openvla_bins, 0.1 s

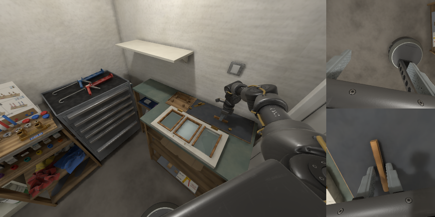R 466 77 867, 0 73 68, 62 -54 57, 22. L -592 212 248, 0 73 68, 93 -24 26, 110. Base. Head -21 43. Camera 682, 0 -73 -68

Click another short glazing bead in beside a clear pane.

128 128 128 128 128 128 0 128 128 128 128 128 128 255 128 128 128 128 128
